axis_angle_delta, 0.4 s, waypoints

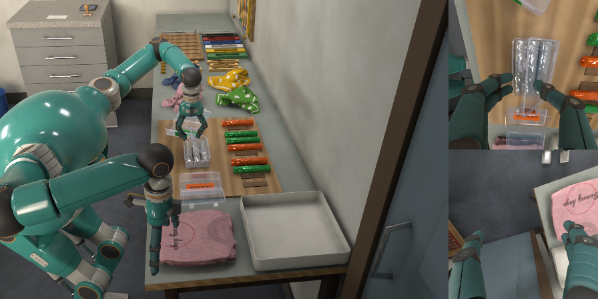R 475 -380 221, 0 0 -100, 0 100 0, 126, tips 0 -75 146, 12 74 147, -12 74 147. L 401 279 111, -2 -2 -100, 97 25 -3, 33, tips 0 26 145, 12 -24 146, -12 -25 146. Base. Camera 695 -1035 933, -10 83 -55, 99 14 2

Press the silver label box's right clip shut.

right position: 0.0 0.0 0.0
left position: -1.9 -0.8 -2.6; rotation: -0.72 -0.44 -0.55 0.1; gripper: 7.7; thumb: 0.0 2.6 0.0; index: 0.0 -2.6 0.0; middle: 0.0 -2.6 0.0
base: 0.0 0.0 0.0
